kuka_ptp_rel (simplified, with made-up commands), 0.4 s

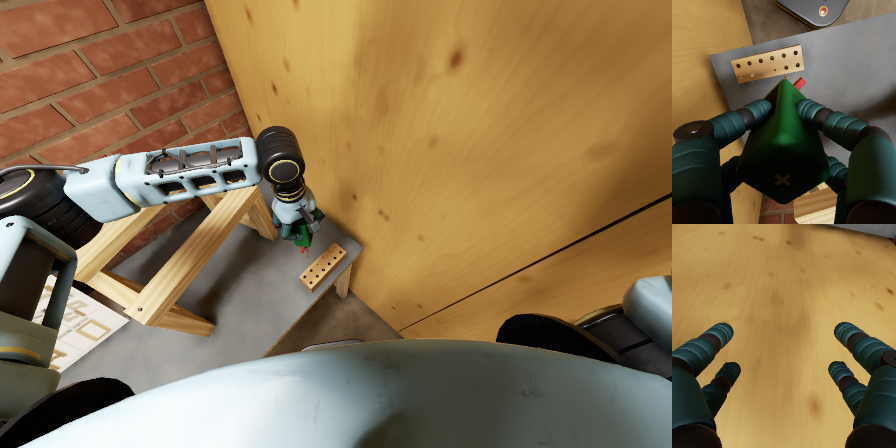R joints 158 3 -118 65 131 -105 -3, 445 -60 1558, 35 -28 -90, 64 77 1, 78, tips 19 -47 131, 19 47 131, -19 47 131, -19 -47 131. L joints 81 27 -91 107 80 -87 18, 405 37 1119, 0 -1 -100, -46 89 -1, 16, tips 20 16 128, 19 -17 129, -19 -17 129, -19 17 129. Torso joints 912. Base. Camera 121 -8 1596, 51 -7 -86, -13 -99 0

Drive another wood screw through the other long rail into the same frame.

R: PTP_REL {A1 0.09, A2 -0.03, A3 0.06, A4 0.04, A5 0.05, A6 -0.05, A7 0.08}
R: GRIP(77.4)
L: PTP_REL {A1 -5.90, A2 -10.12, A3 -4.22, A4 -16.91, A5 -5.17, A6 6.44, A7 3.58}
L: GRIP(1.3)
